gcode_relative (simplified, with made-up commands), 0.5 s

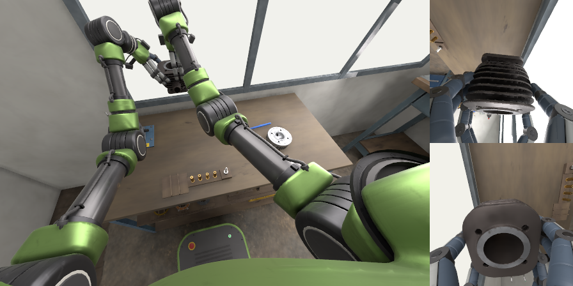R 766 0 347, -1 0 -100, -100 0 1, 97, tips 0 -56 146, 12 58 147, -12 58 147. L 766 61 337, 0 -57 -82, 100 1 0, 93, tips 0 55 145, 12 -52 147, -12 -58 146. Base. Camera 110 -16 709, 55 -12 -82, -22 -98 0

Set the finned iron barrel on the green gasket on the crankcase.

T1 G91 G1 X-0.1 Y1.9 Z0.1 A0.0 B0.0 C0.0 S82.5
T2 G91 G1 X-0.1 Y1.8 Z0.0 A0.0 B0.0 C0.0 S77.7
M100 (base) -10.0 143.4 0.1
